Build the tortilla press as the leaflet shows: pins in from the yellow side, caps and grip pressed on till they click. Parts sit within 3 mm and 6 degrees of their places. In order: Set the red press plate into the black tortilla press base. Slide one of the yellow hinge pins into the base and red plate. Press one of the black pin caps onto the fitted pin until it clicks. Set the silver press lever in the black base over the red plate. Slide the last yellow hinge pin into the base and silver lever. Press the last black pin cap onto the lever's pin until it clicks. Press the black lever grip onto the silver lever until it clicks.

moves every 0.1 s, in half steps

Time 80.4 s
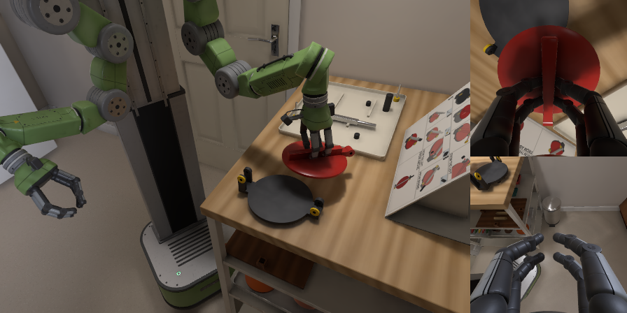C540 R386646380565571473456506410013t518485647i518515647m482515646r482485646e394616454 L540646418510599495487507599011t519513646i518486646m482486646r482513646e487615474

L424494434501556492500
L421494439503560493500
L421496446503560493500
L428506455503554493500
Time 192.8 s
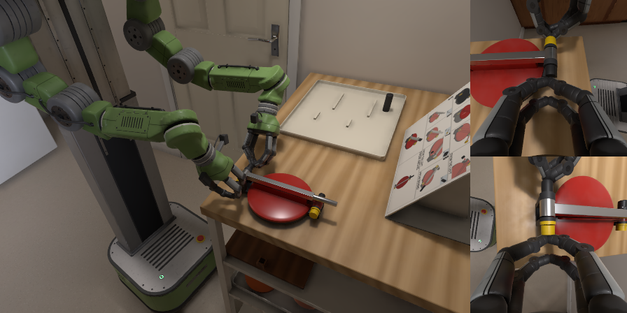C540 R484659399539591512584470454000t518494642i518503643m482505641r482497641e388600422 L500661426473573438414510549000t518503645i518494645m482495645r482504645e447611499

Rt500534477m500458465 L483498484t501464471
R508500518t500534476r500541464 L483498482r500454456
Ri500454458m500457464r500541464 L483498482
Rt500534475
hold
Rt500535476i500453458m500456463r500542464
hold
Rt500535475i500453457r500542463
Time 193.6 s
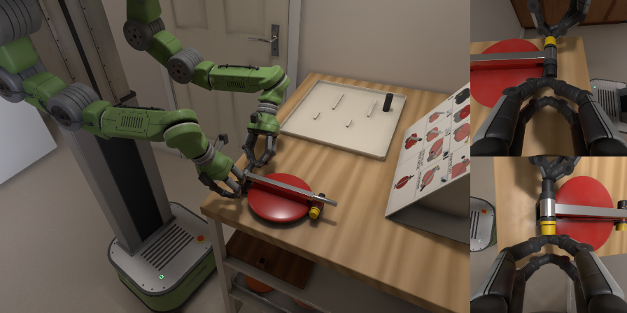C540 R484659399539591512584470454000t518495644i518503644m482505643r482497642e388600422 L500661427473573437414510549000t518503645i518494645m482495645r482504645e447611499

R505500513 L488498488
R501500507i500453457 L491498496i500550455m500546456
R498500499t500528482i500461470m500464474r500535474 L495498502t501472480i500542468m500539469r500462469
R496502494t500509495i500485491m500486493r500513493 L498498506t500492494i500518490m500516490r500485490
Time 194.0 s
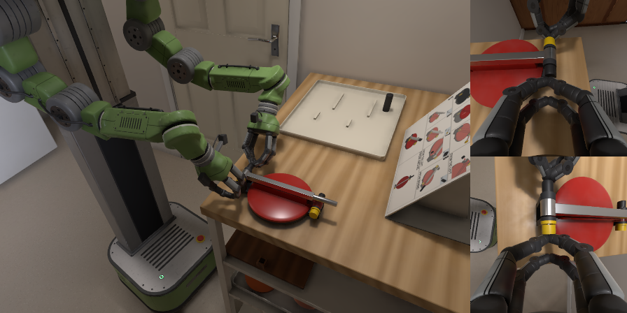C540 R484659399540591513584470454000t518496644i518504645m482506643r482497643e388600421 L500661427472572437414510550000t518503645i518494645m482495645r482504645e447611499

R494500493t500492502i500507500m500506502r500492503 L501500507t500509501i500495500m500493501r500507501
R494498493t500490503i500510501m500509503r500489504 L503500508t500511501i500491501m500490501r500510501
Rr500490503 Lm500491502r500509502
hold
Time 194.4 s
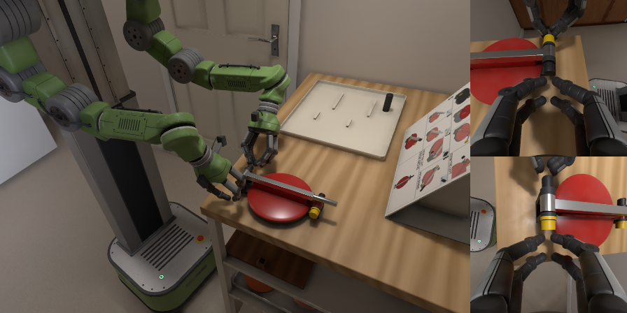C540 R483659397540591513584470454010t518487646i518512646m482513646r482488646e388600421 L501661428472572437414510550010t518513646i518488646m482488646r482512646e447611499

hold
hold
R495478496 L500476504
R492458492496498500500 L505454509500498500500t500503500i500497500m500497500r500503500
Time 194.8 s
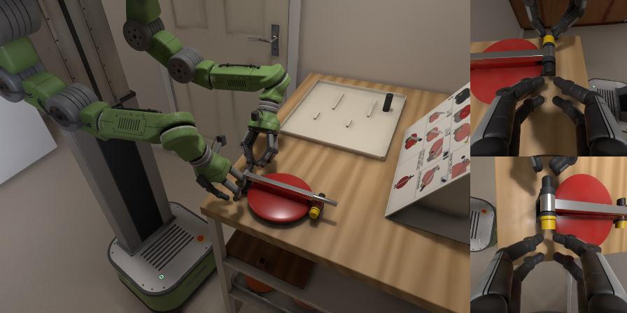C540 R483657397540591513584470454013t518485647i518514646m482515647r482485647e388600421 L501659428472572437414510550013t518515646i518486646m482486647r482515647e448611499

R490448487485480500500 L513440516503496499500t500509500i500491500m500491500r500509500
R486450481474458500500 L519432523503494499500t500513500i500487500m500487500r500513500
R483466478463442500500 L521442524500492500500
R483482478457430500500 L517460522499492502500
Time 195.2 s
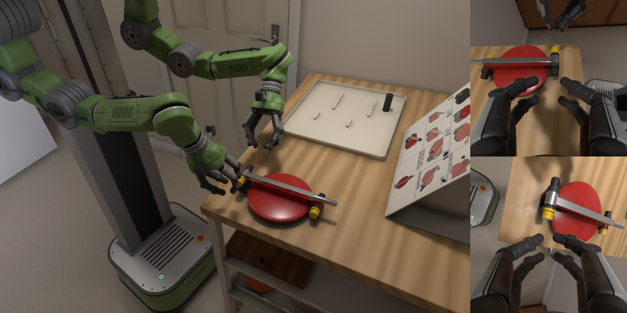C540 R480648393538592507592463486013t518485647i518514646m482515647r482485647e387598421 L505646433476573436412511546036t518527646i518475646m482475647r482526647e448606500

R483486478456426501500 L510478513
R484486476455426503500
R484488476456424508500
R483488478458424508500 L497500501
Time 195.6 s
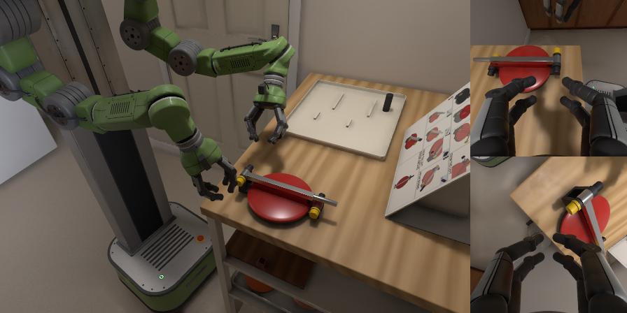C540 R477645387534594496582472549013t518485647i518514646m482515647r482485647e386600422 L507643434476573436411510544040t518528646i518472646m482472647r482528647e449605500

R483488478459426509500
R484490481463432511500
R489490485472448510500
R491494490482466508500
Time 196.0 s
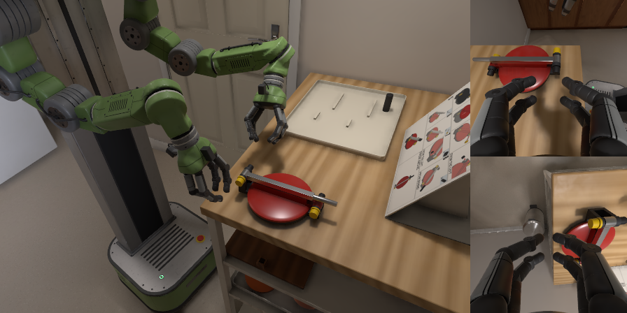C540 R474643382532594487549495587013t518485647i518514646m482515647r482485647e386601422 L507643434476573436411510544040t518528646i518472646m482472647r482528647e449605500

R493498495490482504500
hold
hold
hold
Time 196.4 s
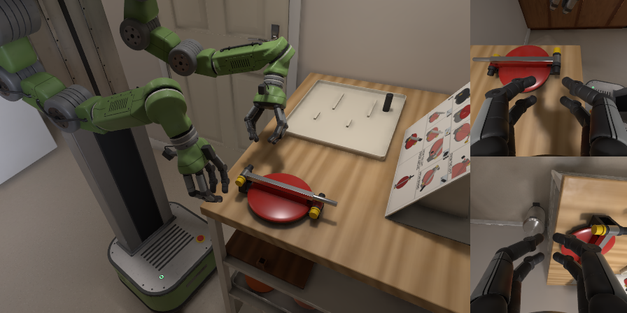C540 R474643382531594486541500591013t518485647i518514646m482515647r482485647e386602422 L507643434476573436411510544040t518528646i518472646m482472647r482528647e449605500

B502503495
B510511481
B519521463
B525527452
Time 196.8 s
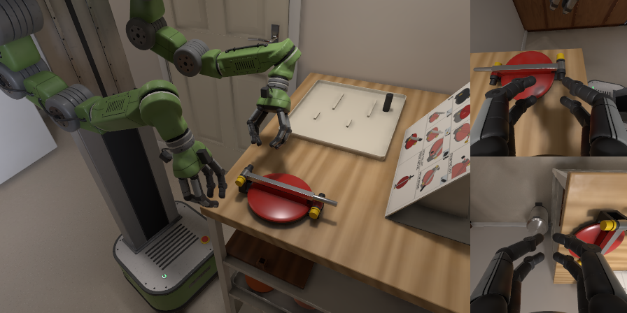C540 R472642376530594483549500587013t518485647i518514646m482515647r482485647e389602423 L509642426472573438415511551040t518528646i518472646m482472647r482528647e456605497

B525528452
B521523461
B512513478
hold
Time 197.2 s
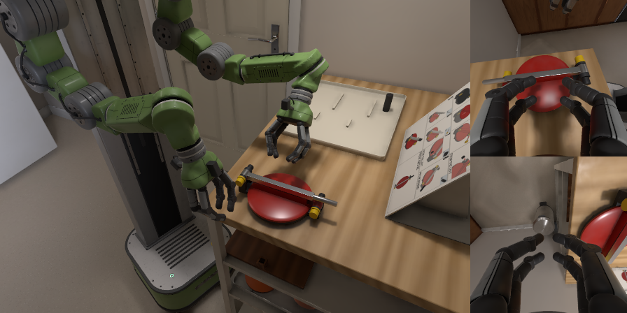C540 R477644369527594481557501582013t518485647i518514646m482515647r482485647e395602424 L518644415465573441420509559040t518528646i518472646m482472647r482528647e471605490

R478492502
hold
hold
hold
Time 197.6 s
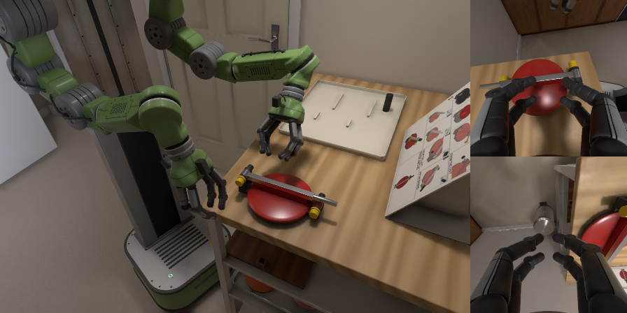C540 R472642369529594481557500582013t518485647i518514646m482515647r482485647e394602424 L514643415466573441420510559040t518528646i518472646m482472647r482528647e470605490

hold
hold
hold
hold
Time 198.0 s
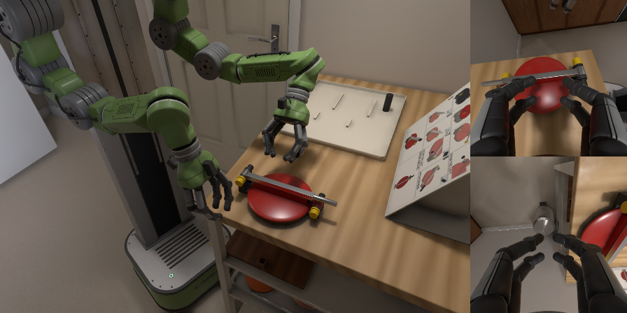C540 R475643369528594481557500582013t518485647i518514646m482515647r482485647e395602424 L516644415465573441420510559040t518528646i518472646m482472647r482528647e470605490

L494496504501498498500
L514498512508490497500
L538500522516480493500
R503500499 L564500539525466491500
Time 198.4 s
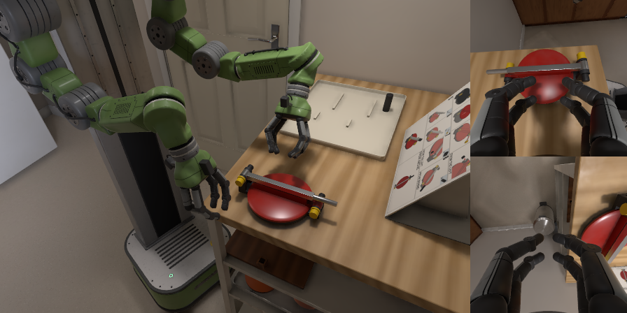C540 R474643369528594481557500582013t518485647i518514646m482515647r482485647e394602424 L521644419474579444414508551040t518528646i518472646m482472647r482528647e470605490

L582500553533452488500
L586498564534444486500
L585498572532442485500
L583500577529440486500
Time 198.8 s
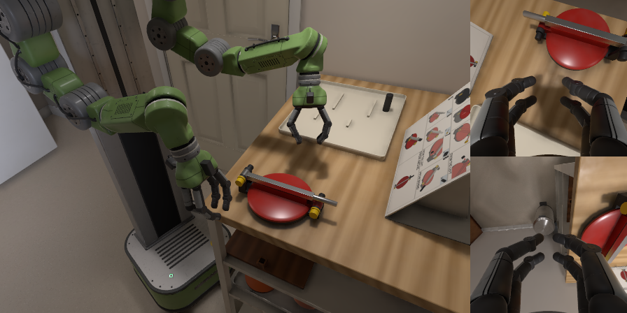C540 R474643369528594481557500582013t518485647i518514646m482515647r482485647e394602424 L542644434502592460401508513040t518528646i518472646m482472647r482528647e472603491

L581500581528438485500
L580500583523436486500
Re501498498 L580502585518436488500e517506501
L580504583512440492500e530502500
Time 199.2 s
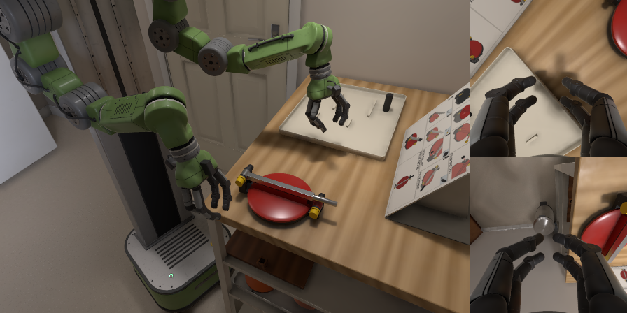C540 R474643369528594481557500582013t518485647i518514646m482515647r482485647e395601424 L560645452524595481407517469040t518528646i518472646m482472647r482528647e474603491

L584502580505442493500e539496501
Re501498498 L586502579498444495500e548494505
L589502578493448495500
L589502578488448493500
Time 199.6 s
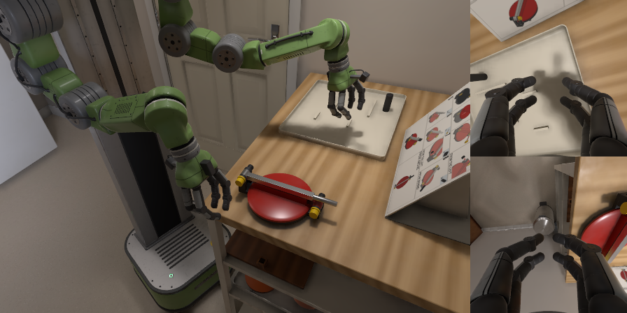C540 R474643369528594481557500582013t518485647i518514646m482515647r482485647e394601424 L580646470532594490427518434040t518528646i518472646m482472647r482528647e485601492

L587502577484448491500
L586502579481450488500
L586502579481452483500
L586502579481450479500
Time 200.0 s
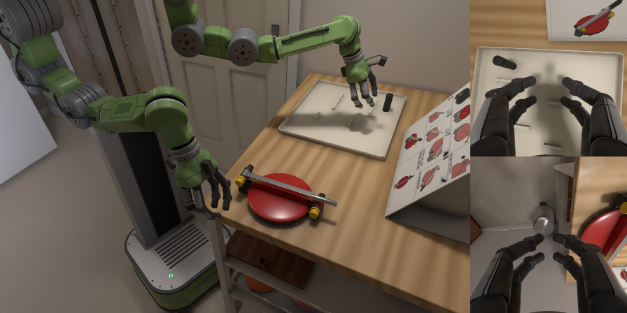C540 R474643369528594481557500582013t518485647i518514646m482515647r482485647e394601424 L601647487543590492459511409040t518528646i518472646m482472647r482528647e496599497

L585502576479450472500
L582502573480454466500
L576502568483458463500
L554502553487466469500
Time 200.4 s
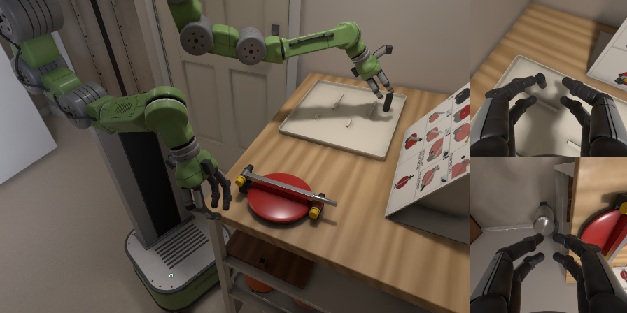C540 R474643369528594480557500582013t518485647i518514646m482515647r482485647e394601424 L619647502564576498493503400040t518528646i518472646m482472647r482528647e501600502

L534500533490476476500
L517498516495488485500
L504498506
hold
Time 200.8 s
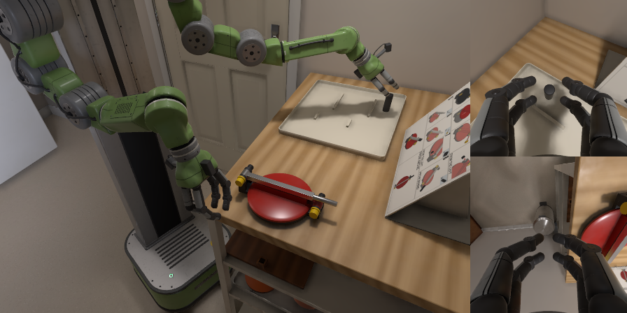C540 R474643369528594481557500582013t518485647i518514646m482515647r482485647e394601424 L623647506571571501501500400040t518528646i518472646m482472647r482528647e501602503

hold
L505512498
L514526497
L518532499
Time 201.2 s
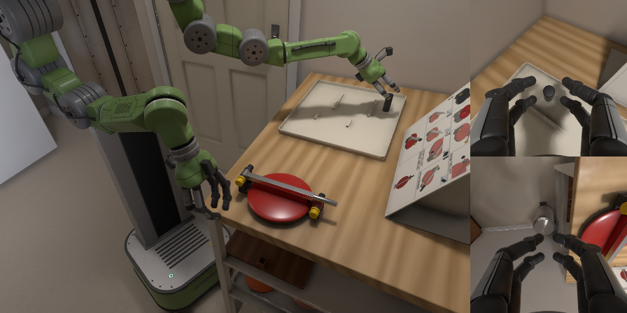C540 R474643369528594480557500582013t518485647i518514646m482515647r482485647e394601424 L625651505571571501501500400040t518528646i518472646m482472647r482528647e503602503

L518530499t500498500i500502500m500502500r500497500
L515526500i500504499m500505499r500495499
L511520500t500496499i500507498m500508498r500492498
L504510500t500499500i500501500m500502500r500498500
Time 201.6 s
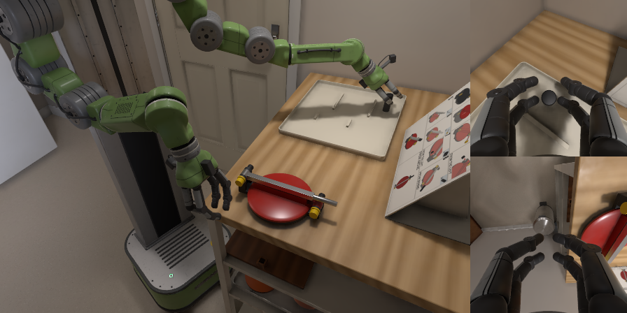C540 R474643369528594481557500582013t518485647i518514646m482515647r482485647e394601424 L629657505571571501501500400033t518525646i518477645m482478646r482522646e508600503

Lt500496499i500505499m500505499r500495499
Lt500500501i500498501m500497501r500503501
Lt500499501i500500501m500501501r500499501
Lt500497501i500502501m500503501r500497501
Lt500495500
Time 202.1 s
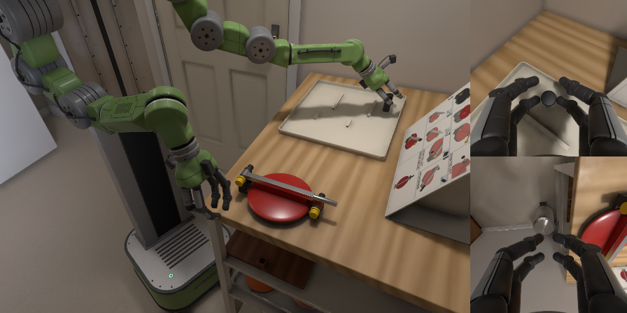C540 R474643369528594480557500582013t518485647i518514646m482515647r482485647e394601424 L629657505571571501501500400029t518522647i518478646m482479647r482521647e508600503

Lt500495500i500504500m500505500r500495500
Lt500495500i500504500m500505500r500495500
Lt500495500i500504500m500505500r500495500
Lt500495500i500504500m500500499r500500499
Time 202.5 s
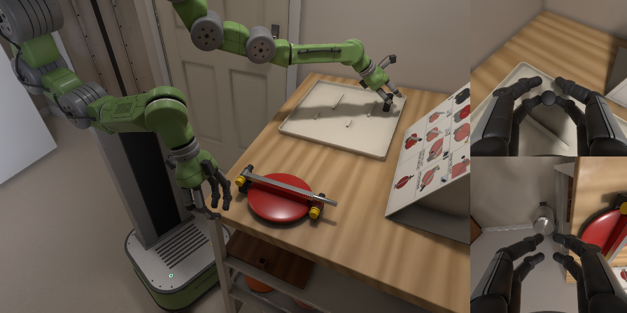C540 R474643369528594480557500582013t518485647i518514646m482515647r482485647e394601424 L629657505571571501501500400017t518516647i518482646m482482647r482518647e508600503

Lt500495500i500504500m500500499r500500499
Lt500495500i500504500
Lt500495500i500504500
Lt500495500i500504500
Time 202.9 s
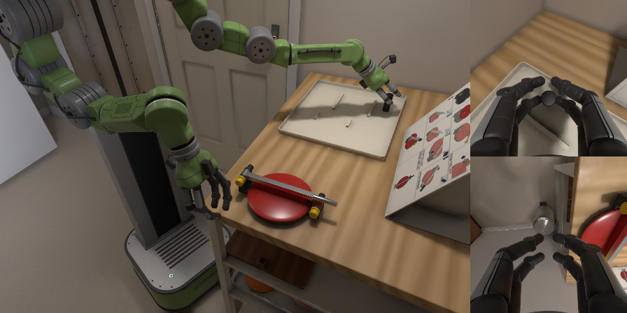C540 R474643369528594481557500582013t518485647i518514646m482515647r482485647e394601424 L629657505571571501501500400007t518509647i518487646m482481647r482519647e508600503

Lt500495500i500504500
Lt500495500i500504500
Lt500497500i500505500
Li500505500
Li500505500
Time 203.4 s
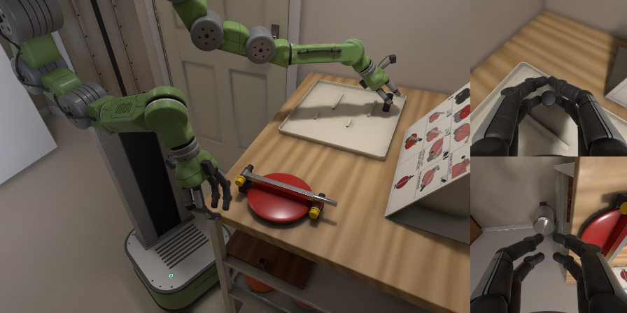C540 R474643369528594481557500582013t518485647i518514646m482515647r482485647e394601424 L629657505571571501501500400000t518505647i518492647m482481647r482519647e508600503

Lt500496498i500504498m500504499r500496499
Lt500495498i500505497m500506498r500494498
hold
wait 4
L496496498
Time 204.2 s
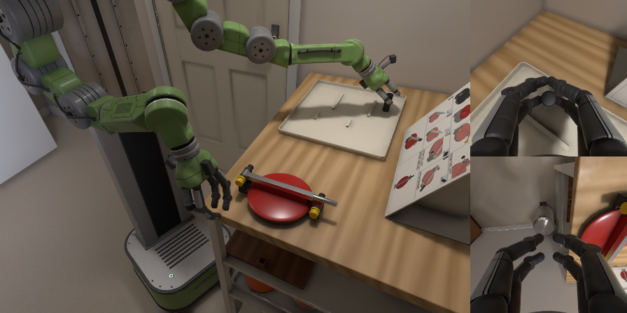C540 R474643369528594481557500582013t518485647i518514646m482515647r482485647e394601424 L629657505571571501501500400000t518504647i518492647m482483646r482518646e508600503

Li500505498
Lt500497498
hold
L497494501i500504498
L495476502499500508500
